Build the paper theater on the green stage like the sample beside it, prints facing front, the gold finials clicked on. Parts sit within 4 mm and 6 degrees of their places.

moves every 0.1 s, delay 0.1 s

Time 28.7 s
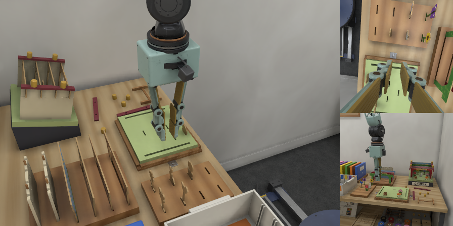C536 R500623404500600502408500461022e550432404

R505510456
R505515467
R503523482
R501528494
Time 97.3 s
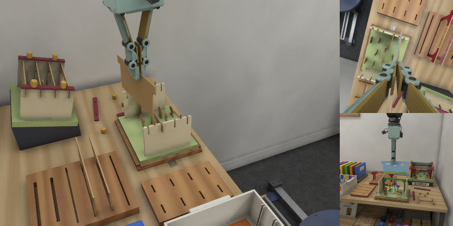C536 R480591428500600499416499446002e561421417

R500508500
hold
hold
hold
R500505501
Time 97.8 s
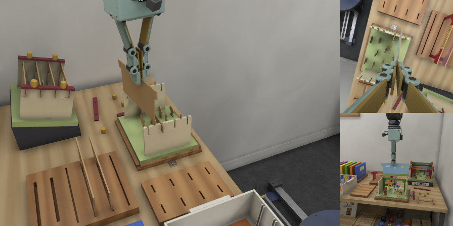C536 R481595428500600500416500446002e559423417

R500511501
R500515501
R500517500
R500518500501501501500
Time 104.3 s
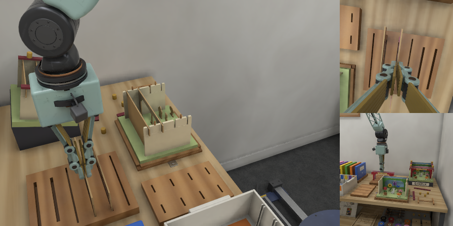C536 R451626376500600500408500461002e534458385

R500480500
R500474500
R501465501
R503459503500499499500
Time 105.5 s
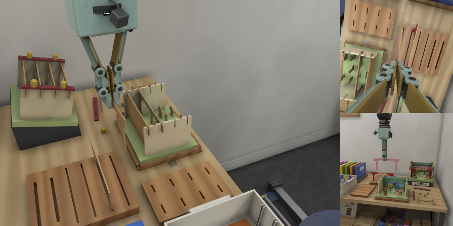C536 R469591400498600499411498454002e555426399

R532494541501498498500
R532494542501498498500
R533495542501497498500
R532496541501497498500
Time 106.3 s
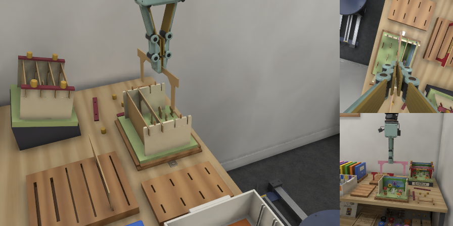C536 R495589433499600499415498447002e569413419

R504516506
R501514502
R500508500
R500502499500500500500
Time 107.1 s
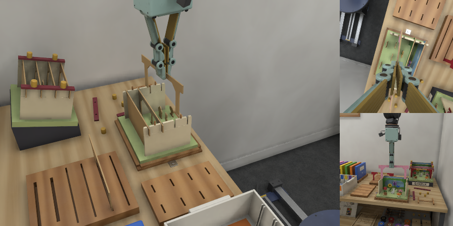C536 R497595435500600500416500446002e567416421

R500515500
R500516500
R500518500500501501500
R500519500500503501500
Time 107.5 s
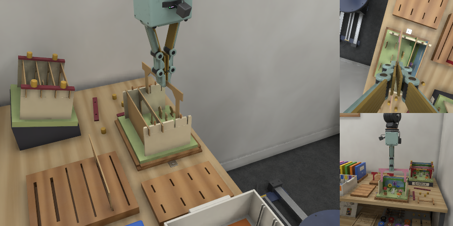C536 R497602435500600500416500446002e563420422

R499519500500507501500
R498519499500511500500
R498517499500510500500
R499515500500507500500
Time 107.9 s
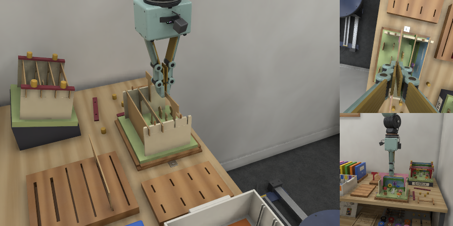C536 R496610435500600500410500457002e558425423

R500510500
R500507500
hold
hold
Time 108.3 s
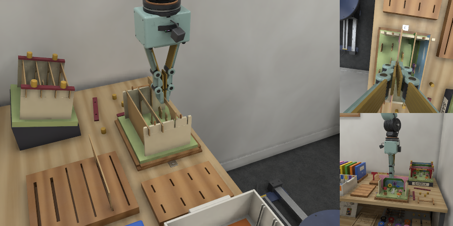C536 R496615435500600500408500461002e555428424

R501500500
hold
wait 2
R499501500
R499503500
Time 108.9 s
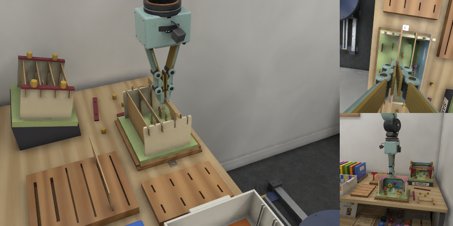C536 R496615435500600500408500461002e555429424

R500505500
R500505500
R500505500
R500505500
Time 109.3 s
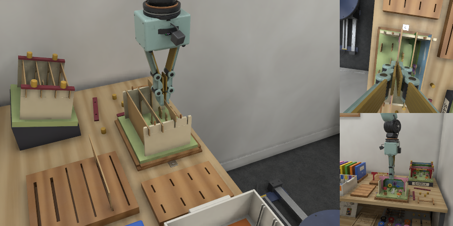C536 R496616435500600500408500461002e554430424

R500506500
R500506500
R500505500
R500505500
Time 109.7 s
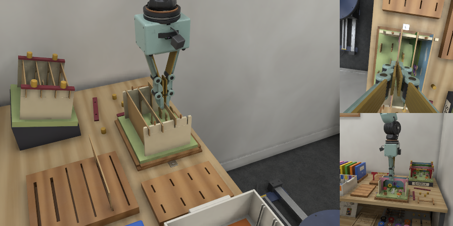C536 R496619435500600500408500461002e553432424

R500505500
R500506500
R500505500500500500510
R500502500500500500508
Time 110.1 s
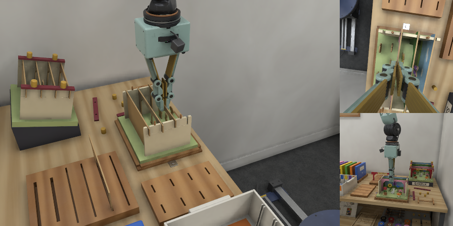C536 R496621435500600500408500461002e552433424

hold
hold
hold
hold
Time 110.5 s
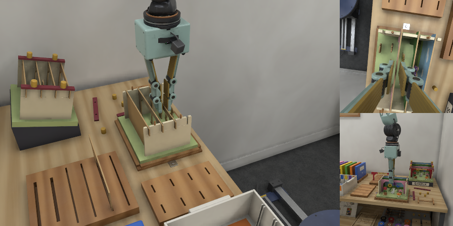C536 R496622435500600500408500461014e551434424

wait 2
R500489500
R499479499500500500509
R497475494
R491481487
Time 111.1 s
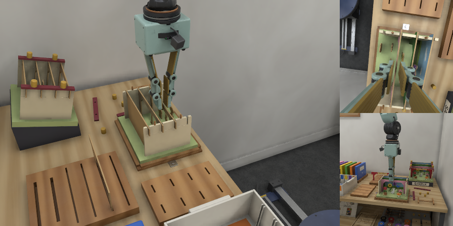C536 R496617435500600500408500461014e554430424

R484487477
R478493468
R474498461
R472500458
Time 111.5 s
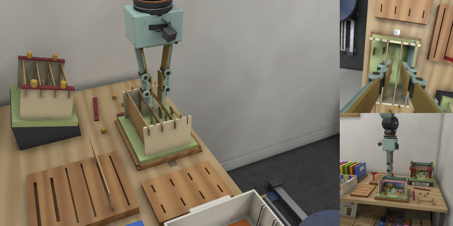C536 R490611426500600500408500461023e555428417

R471502457500500501500
R471503457
R472503458
R472504458
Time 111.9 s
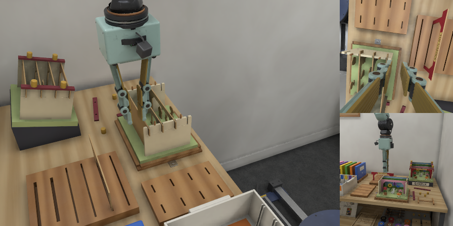C536 R477611407501600501408501461023e549434404

R472505458
R472508459
R476511465
R482515473
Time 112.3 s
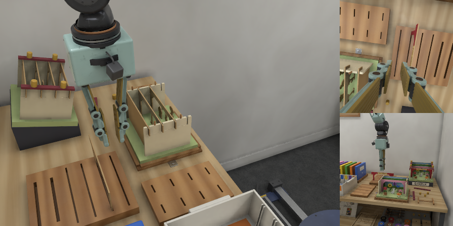C536 R465613388501600501408501461023e543441392

R489521485
R495526494
R499524499
R501517501
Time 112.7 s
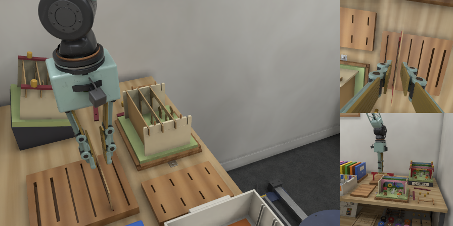C536 R460622380501600501408501461023e538450387

R500509501
hold
hold
hold
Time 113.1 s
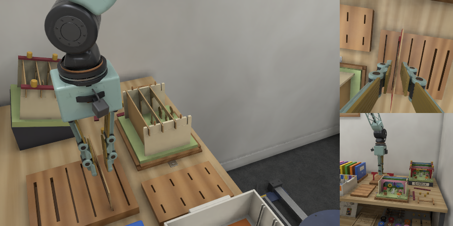C536 R460627380500600500408500461023e536453387

R500500500500500500477
hold
hold
hold
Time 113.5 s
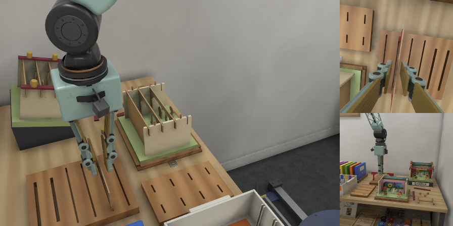C536 R460627380500600500408500461017e537453387

hold
hold
R500496500
R500490500
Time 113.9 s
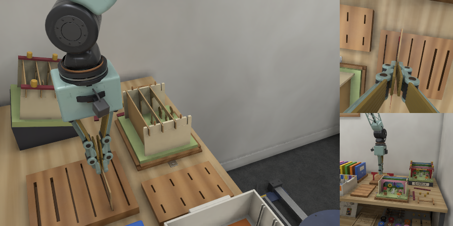C536 R460627380500600500408500461002e537453387

R500483500
R500478500
R501471500
R501463501
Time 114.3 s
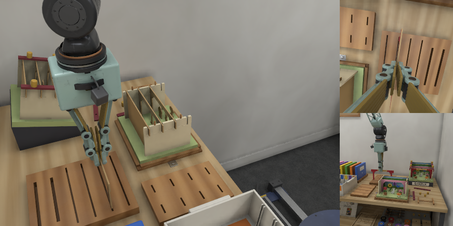C536 R460619381499600500408500461002e539448387

R504456506500499499500
R511456514500497499500
R518462524500497499500
R525470532500497499500
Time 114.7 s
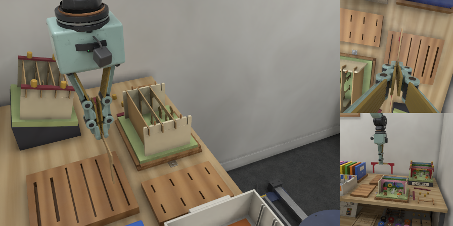C536 R463600385499600500409499458002e548436390

R528479537500497498500
R530486540500497498500
R530491541
R531493541501498498500
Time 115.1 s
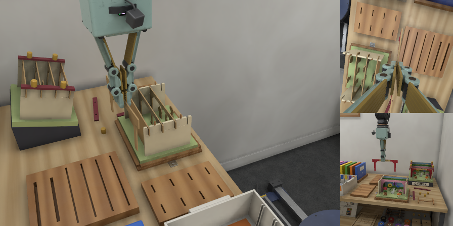C536 R476592401498600499411498454002e558423399

R532493541501497498500
R532494541501497498500
R532495542501497498500
R531495542501497499500
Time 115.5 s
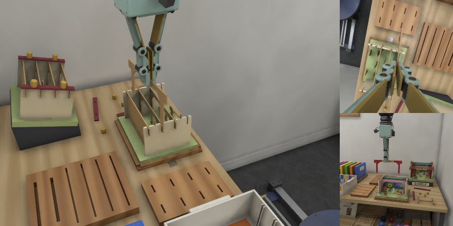C536 R488589417499600499413498451002e566416410

R530497539501497499500
R527501536501497499500
R521507528
R513514518502499498500
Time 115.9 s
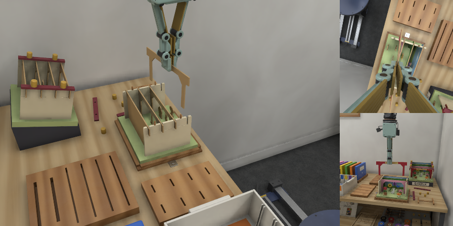C536 R502588435498600498415498447002e573410420

R506516508
R502515502
R501510500
R500505500
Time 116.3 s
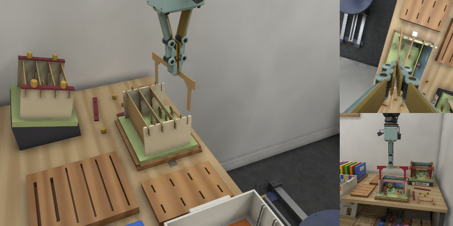C536 R504594439500600500416500446002e571413424

hold
hold
hold
R500505500
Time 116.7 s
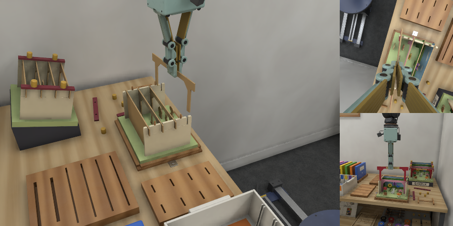C536 R504595439500600500416500446002e570413424

R500511500
R499515500
R500516500
R500517500
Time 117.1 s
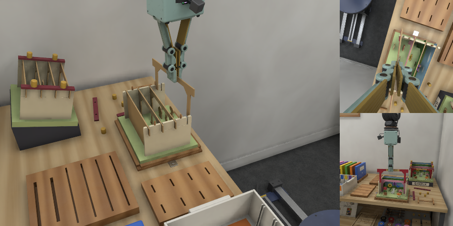C536 R504600439500600500416500446002e567416424

R500519500500502501500
R501519501500507500500
R501518501500511500500
R501517500500510501500
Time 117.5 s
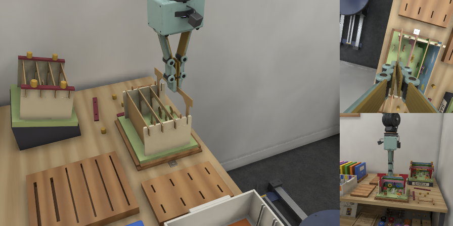C536 R505608439500600500412500453002e563421425

R501515500500507501500
R501510500500504501500
R501508500
R500504500
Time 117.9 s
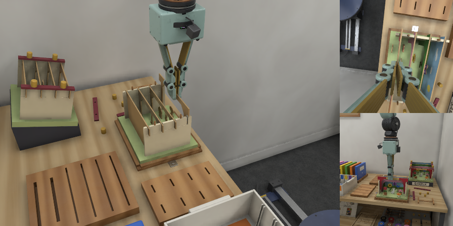C536 R505614439500600500408500461002e559425427

hold
hold
R500500500
R501502500
R501504500
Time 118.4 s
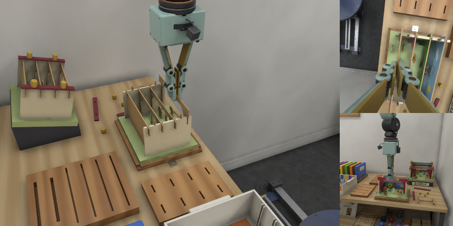C536 R505615439499600500408499461002e559426427

R500506500
R500506500
R500505500
R500505500
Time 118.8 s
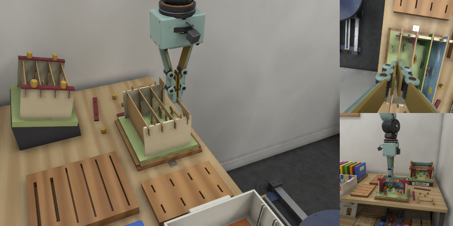C536 R505617439500600500408500461002e557427427

R500505500
R500506500
R500506500
R500506500
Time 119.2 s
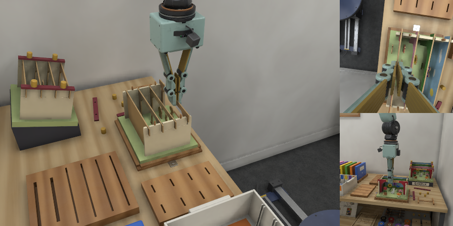C536 R505619439500600500408500461002e556429427

R500505500
R500504500500500500510
R500503500500500500508
hold
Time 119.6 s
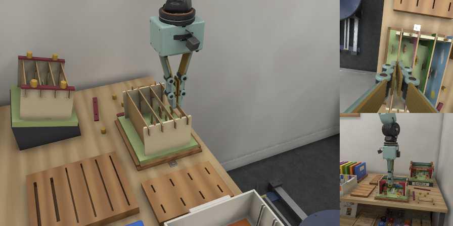C536 R505622439500600500408500461002e555430428

hold
hold
hold
hold
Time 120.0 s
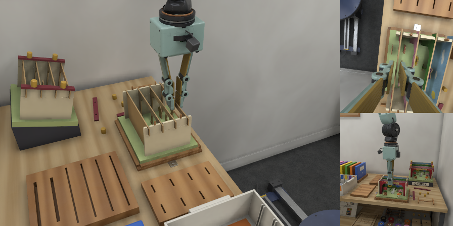C536 R505622439500600500408500461014e554431428

hold
R500489500
R500478500500499500486
R498474502500493500500
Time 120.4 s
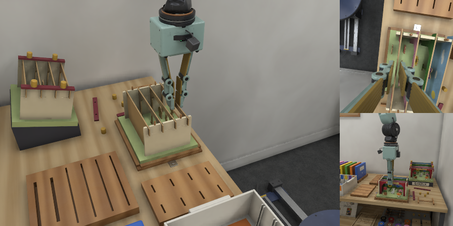C536 R505621439500600500408500461014e555429428

R494478504500487499500
R489483508500484499500
R486487512500482499500
R483492514500482500500
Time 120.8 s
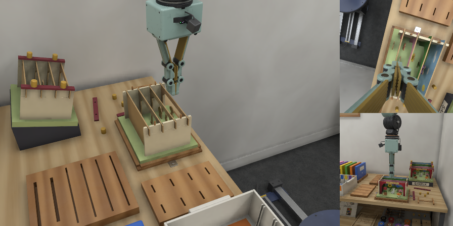C536 R503610441500600500416500446000e560424427

R482495514500482500500
R483497515500482500500
R482499515500482500500
R481499515500482501500
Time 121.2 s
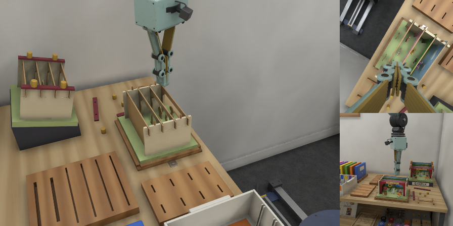C536 R495607447501600500434500425000e559426430

R481499515500482501500
R482501515501482501500
R482503515501483501500
R482502515501483501500
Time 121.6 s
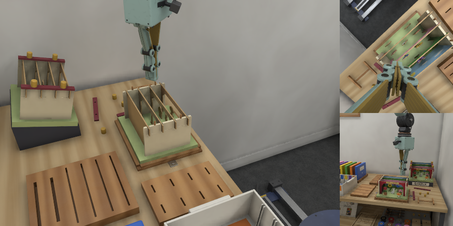C536 R487607454501600499458500409000e556430434

R482503515500482501500
R482506514500482501500
R482507514501482501500
R483509514501482501500
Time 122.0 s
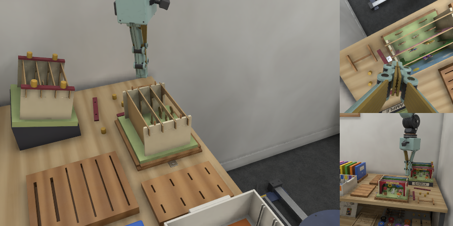C536 R480608459501600499480499402000e553436438

R485512513500482501500
R486515512500482501500
R488517510501482502500
R490520508501482502500
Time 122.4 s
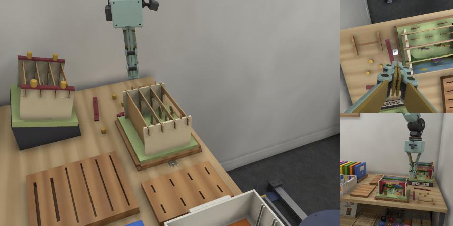C536 R472614466502600499512499401000e548444441

R493522506500483501500
R495523503500484501500
R498524501501486501500
R500529500501491501500
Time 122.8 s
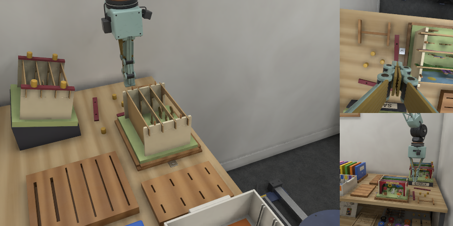C536 R469623469501600499538499407000e544452444

R500535500
R500538500
R501536500
R500528500
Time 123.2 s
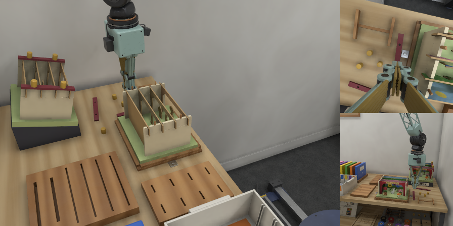C536 R469638469501600500545499411000e539462445

R500519500
R500508500
R500503500
hold
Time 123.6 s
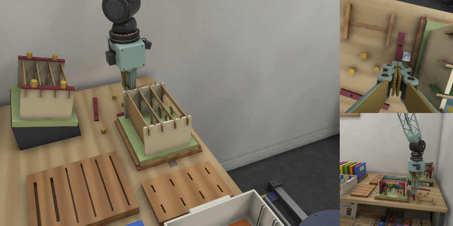C536 R469647469501600500545500411000e536468446

hold
R500502500
R500504500
R500505500
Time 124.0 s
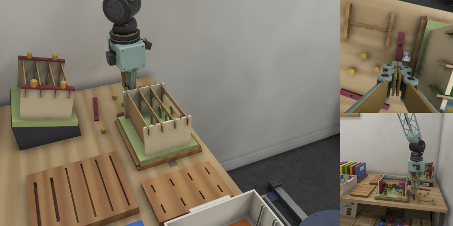C536 R469647469500600500545500411000e536468446

R500504501
R498503504
R497503507
R496503509
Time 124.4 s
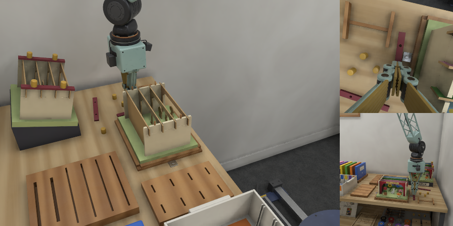C536 R468648469500600500545500411000e535469447

R496503509
R497500507
R499497503501500501526
R501493499
